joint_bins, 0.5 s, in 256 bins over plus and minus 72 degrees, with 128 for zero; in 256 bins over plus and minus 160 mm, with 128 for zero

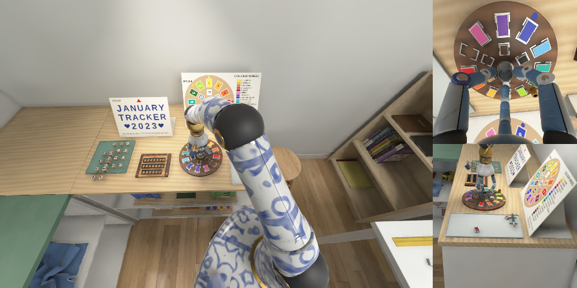R joints -56 45 -4 88 3 47 -21, 373 420 59, 0 -1 -100, 31 95 -1, 35, tips 0 -26 146, 22 12 146, -22 13 146. Torso joints 532. Base. Camera 6 179 745, 52 22 -82, 39 -92 0

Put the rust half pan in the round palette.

144 129 125 124 131 131 120 64 128 128 128 128 128 128 128 128 128 128 128 128 128
